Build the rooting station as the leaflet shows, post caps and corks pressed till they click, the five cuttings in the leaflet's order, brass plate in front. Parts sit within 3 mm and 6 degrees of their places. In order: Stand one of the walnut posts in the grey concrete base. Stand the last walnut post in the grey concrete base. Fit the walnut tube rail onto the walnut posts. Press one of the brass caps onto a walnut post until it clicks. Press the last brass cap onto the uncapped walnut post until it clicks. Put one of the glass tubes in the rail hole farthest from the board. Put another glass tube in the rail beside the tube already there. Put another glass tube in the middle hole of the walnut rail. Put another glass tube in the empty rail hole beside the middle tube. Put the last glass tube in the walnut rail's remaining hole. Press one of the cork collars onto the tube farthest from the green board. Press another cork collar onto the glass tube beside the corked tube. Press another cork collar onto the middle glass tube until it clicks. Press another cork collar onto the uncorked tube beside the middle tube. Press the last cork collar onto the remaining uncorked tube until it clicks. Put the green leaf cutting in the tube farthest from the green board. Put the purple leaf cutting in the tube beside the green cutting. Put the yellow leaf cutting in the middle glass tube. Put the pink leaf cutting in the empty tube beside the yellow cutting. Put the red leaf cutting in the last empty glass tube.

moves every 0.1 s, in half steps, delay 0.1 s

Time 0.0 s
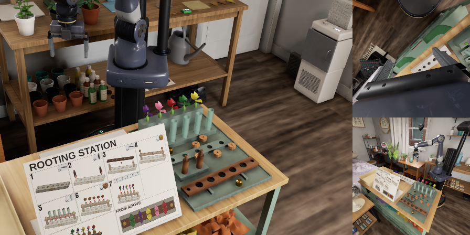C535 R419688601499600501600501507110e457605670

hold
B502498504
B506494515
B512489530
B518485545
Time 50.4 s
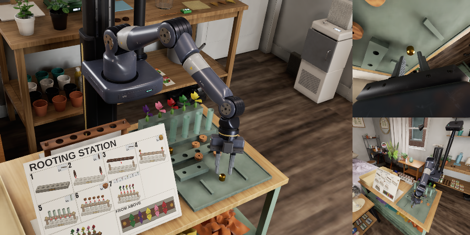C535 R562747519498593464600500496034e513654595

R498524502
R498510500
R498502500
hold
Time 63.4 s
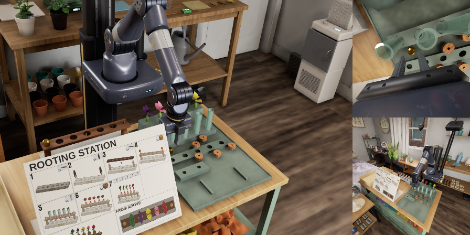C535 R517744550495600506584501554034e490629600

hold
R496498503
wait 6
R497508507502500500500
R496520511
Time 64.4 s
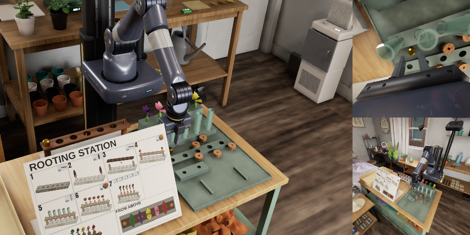C535 R517744550495600506584501554034e490629600

R497528509502500500500
R499530504
R498528502
R498522502
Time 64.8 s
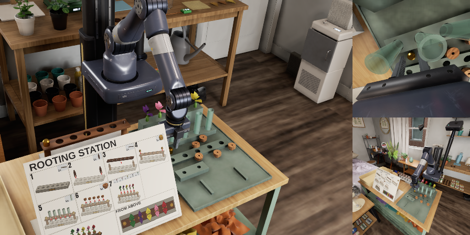C535 R516750551495600508584500554034e491632598

hold
hold
hold
R498500500500500500466
hold
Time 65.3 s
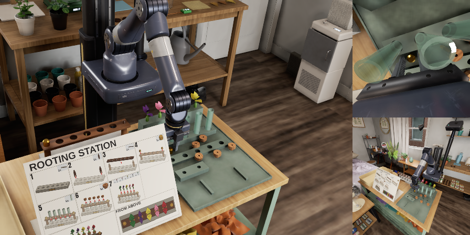C535 R516752551495600508584500554034e492633597

hold
R498498502
hold
hold
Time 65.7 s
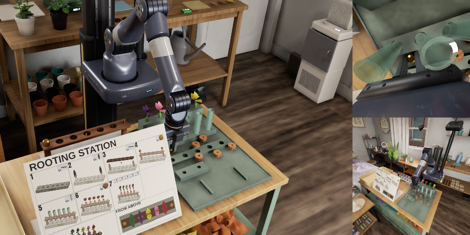C535 R516753551495600508584500554021e492633597

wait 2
R500482500
R500462500
R498438500
R498418502
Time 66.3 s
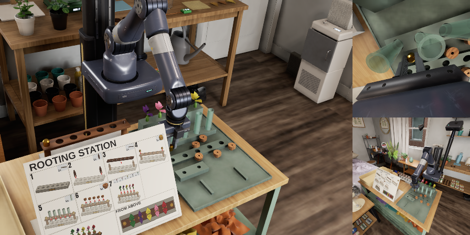C535 R516747551495600508584501554021e491631598

R498402502
R497396505
R495392505
R491392509502498500500
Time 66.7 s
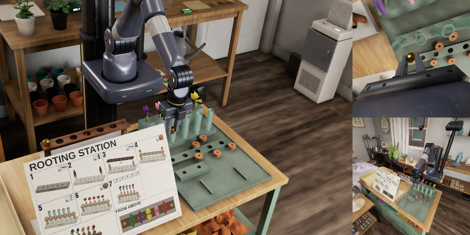C535 R516726552495600507584501554021e486622607

R486394516
R483400521
R478412528
R471430537
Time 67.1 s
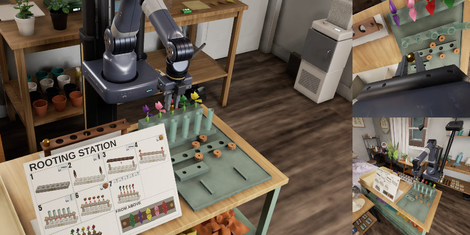C535 R513704555495600508584500554021e480614617

R460450546
R453466550
R436472548500500500500
R423472542
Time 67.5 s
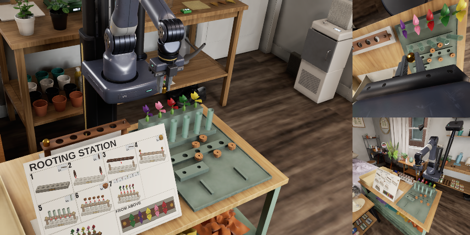C535 R504694565495600508584500554021e473608629

R419472524
R418476504
R426488491
R435502485
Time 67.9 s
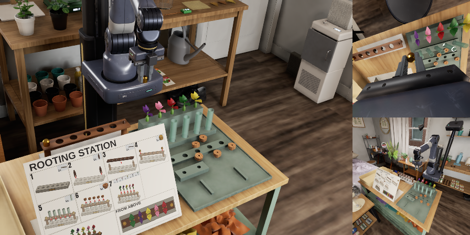C535 R487689569495600508584500554021e465604639

R447524486
R458548488
R466574491
R473590494
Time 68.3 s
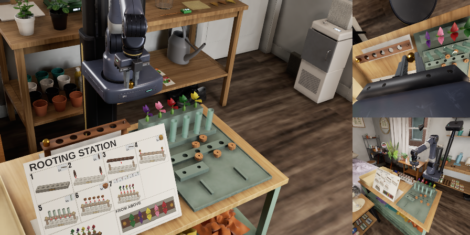C535 R476697566495600508584500554021e463605637

R481594495
R490590498
R496574499
R498560500
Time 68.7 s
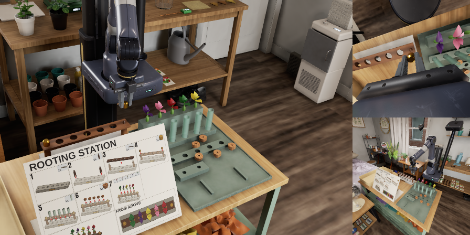C535 R473716565495600508584500554021e464607627

R498544500
R498530502
R498514502
hold
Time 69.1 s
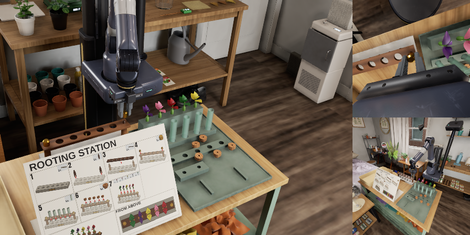C535 R473725565495600508584500554021e465610621

R500498502
hold
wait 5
R500502500
R498506498
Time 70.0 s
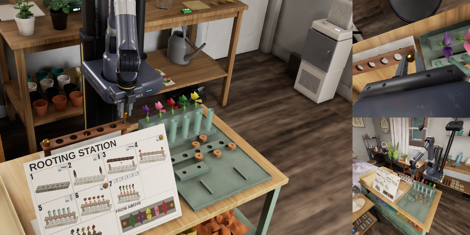C535 R473725566495600508584500554021e465610621

R498508498500500502500
R498508498501500504500
R500510498
R500510500
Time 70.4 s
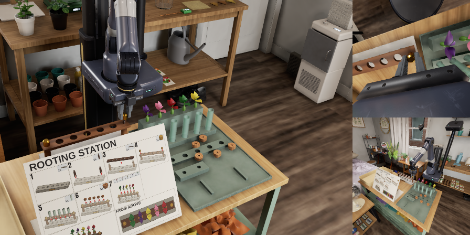C535 R473727565493599508584501554021e465611619

R500508500
R498508500
R498510500
R498510502
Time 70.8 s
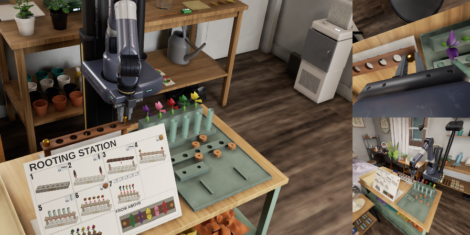C535 R472730565493599508584501554021e466612618

R500510502
R500508502
R500506500
hold
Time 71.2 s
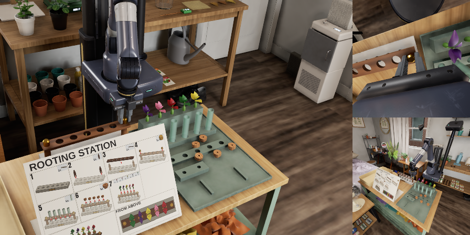C535 R473732565493599508584501554021e466612616

R498502502
hold
hold
R500500502500500500518
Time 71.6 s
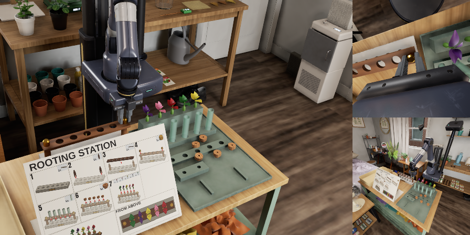C535 R473732565493599508584501554021e466612616

hold
R500500500
hold
R498498500
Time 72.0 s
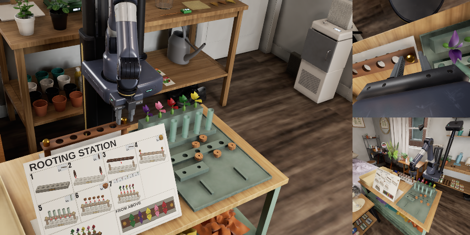C535 R473732565493599508584501554039e466612616

R498484500
R500468500
R502450500
R506440499
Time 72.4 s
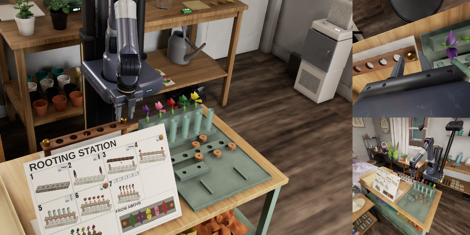C535 R473727565493599508584501554039e466611618

R516442498498500498500
R531448493
R549462489497500496500
R568476484495500497500
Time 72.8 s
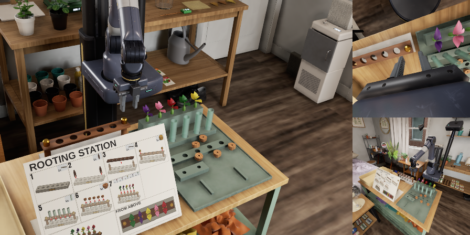C535 R478716564494600506584501554039e465608625

R582492480493500495500
R590504478493500495500
R584512481495500495500
R572516483495500495500
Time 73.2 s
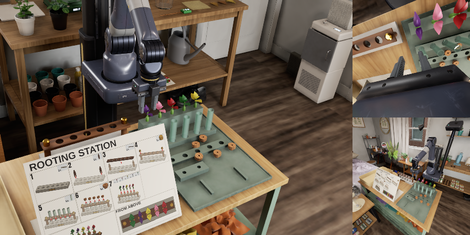C535 R495714559497600502584501554039e471610624

R554522486
R535528493
R518528495498500498500
R506522499
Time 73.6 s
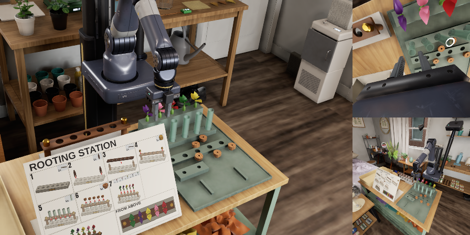C535 R506720557499600500584501554039e477613618

R500512502
R498504502
hold
hold
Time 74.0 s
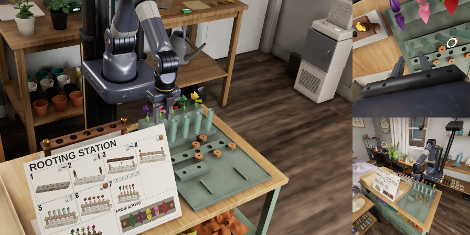C535 R507722557499600500584501554039e478614617

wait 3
R498510500500502500500
R496522501
R498530500
R498530500
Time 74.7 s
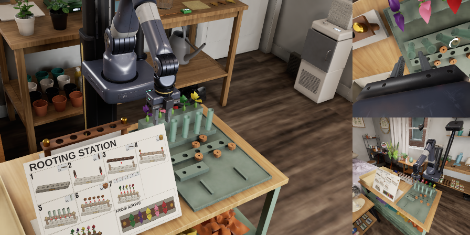C535 R506725556499600500584501554039e478614616

R498526502
R498518502
R498510500
hold
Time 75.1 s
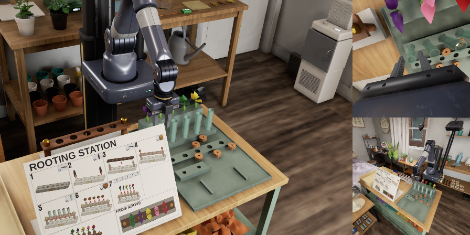C535 R506731557499600500584501554039e480616613

hold
hold
R500498502500500500461
hold
hold
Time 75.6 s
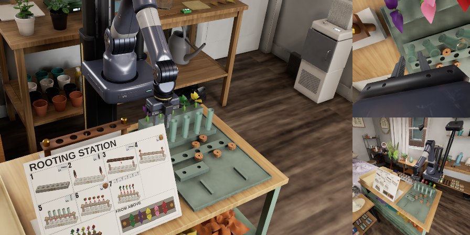C535 R506731557499600500584501554031e480617613

R498500500
hold
hold
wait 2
R498482500
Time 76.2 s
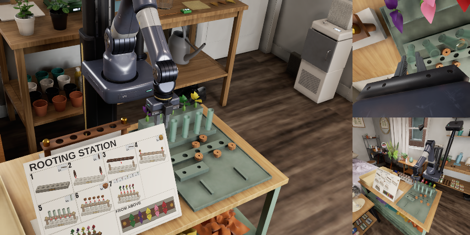C535 R506731557499600500584501554024e480617613

R498464500
R498446500
R492436499
R473434492
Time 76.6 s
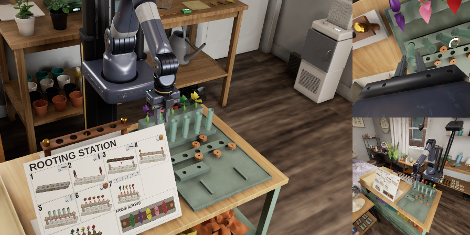C535 R506722556499600500584501554024e478614616

R451440485
R428448480
R409452475
R401460472502500500500
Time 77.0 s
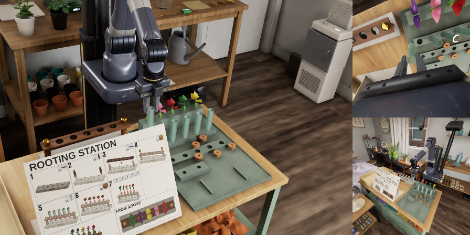C535 R494710553499600500585501553024e472611621

R399468471
R394474469500498502500
R394476469
R394478469
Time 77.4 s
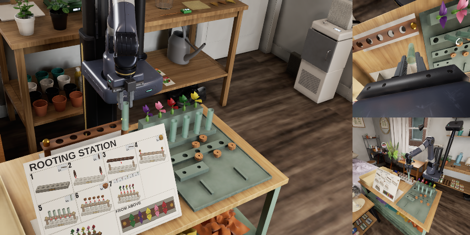C535 R472703546500600501584500554024e464610621

R394480469
R394482469500500502500
R395484471
R397488471
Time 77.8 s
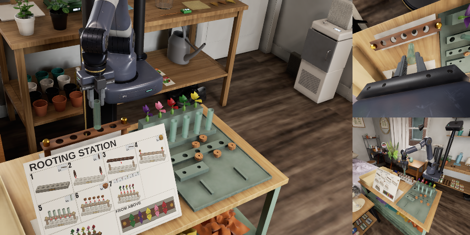C535 R449699540499600501584500554024e456611618

R397492471
R405502474
R420510478
R443522484500500502500
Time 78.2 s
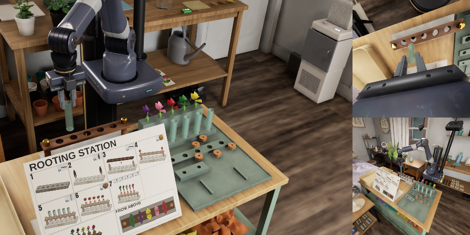C535 R428699533499600501584500554024e448615611

R462530491
R481532497
R494526499
R500514500
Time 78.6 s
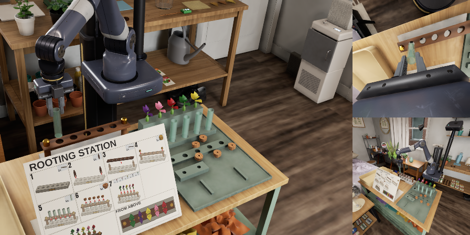C535 R421705531498600502584500554024e444619606

hold
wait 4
R502500502
hold
hold
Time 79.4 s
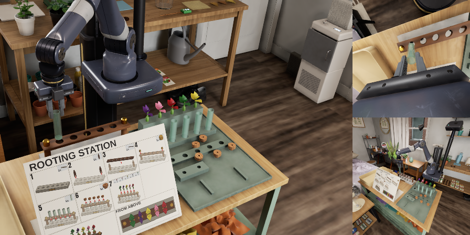C535 R421706531498600502584501554024e444619606

hold
R500498502
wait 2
R502506502
R503514504
R501518504
